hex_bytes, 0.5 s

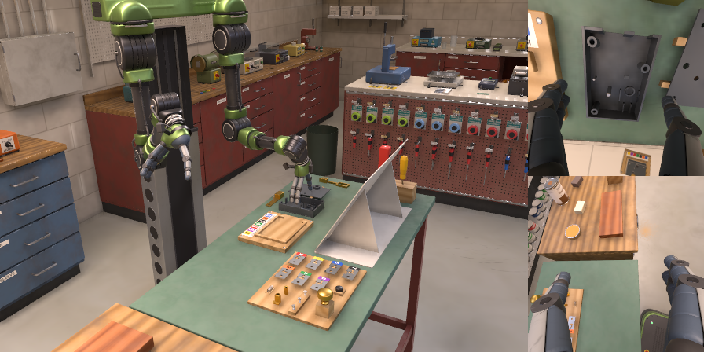R -296 517 1303, -21 75 -63, -91 9 41, 126, tips 0 -75 146, 12 74 147, -12 74 147. L 138 829 1831, 0 100 0, 50 0 87, 126, tips 0 75 145, 12 -74 147, -12 -74 147. Base. Camera 1760, -1 38 93, 100 3 0

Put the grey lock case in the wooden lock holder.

8008008008008008000008008008008008008008008008008067FF94F800800800000800800800800800800800800800800800800
